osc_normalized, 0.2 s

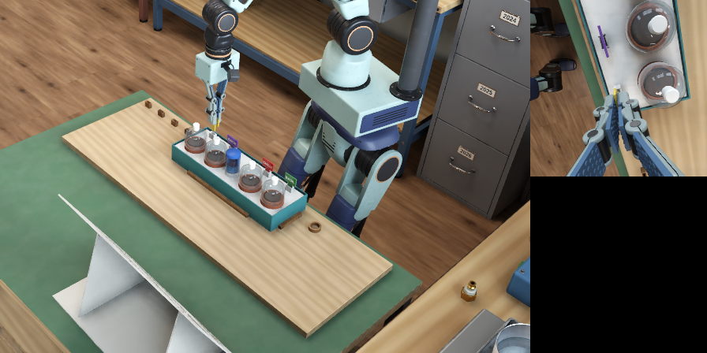R 415 -30 134, 1 1 -100, 97 23 1, 2. Base. Camera 1220 1326 1230, -46 -63 -63, -84 53 9

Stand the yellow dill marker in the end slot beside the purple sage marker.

[0.005, -0.008, -0.007, -0.008, 0.012, -0.014, 1.00, 0.000, 0.000, 0.000]
